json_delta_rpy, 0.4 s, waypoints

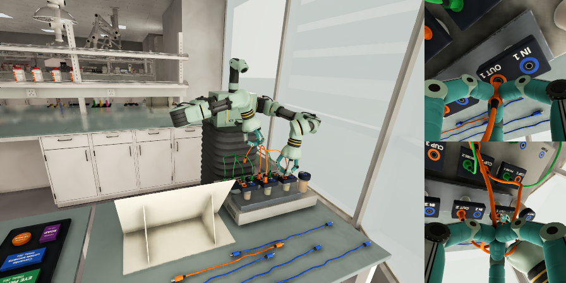R 457 -68 322, 8 41 -91, 16 89 42, 0, tips 0 -8 133, 7 4 133, -5 5 132. L 545 46 187, -1 -14 -99, 8 99 -14, 8, tips 0 13 132, 10 -5 131, -11 -6 131. Base. Camera 1248 -634 658, -87 36 -33, 37 93 4

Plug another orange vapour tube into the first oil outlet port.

{"right": {"position": {"x": 0.0, "y": -0.1, "z": 0.0}, "grip": 0.08, "thumb": {"thumb_x": 0.0, "thumb_y": 16.6, "thumb_z": -14.5}, "index": {"index_x": -22.3, "index_y": -12.6, "index_z": -22.4}, "middle": {"middle_x": 19.0, "middle_y": -13.8, "middle_z": -21.8}}, "left": {"position": {"x": 0.0, "y": 0.3, "z": -7.0}, "rotation": {"roll": 0.0, "pitch": -0.1, "yaw": 0.0}, "grip": 0.00, "thumb": {"thumb_x": 0.0, "thumb_y": -14.0, "thumb_z": -12.2}, "index": {"index_x": -19.9, "index_y": 9.1, "index_z": -15.3}, "middle": {"middle_x": 20.1, "middle_y": 11.1, "middle_z": -18.0}}}
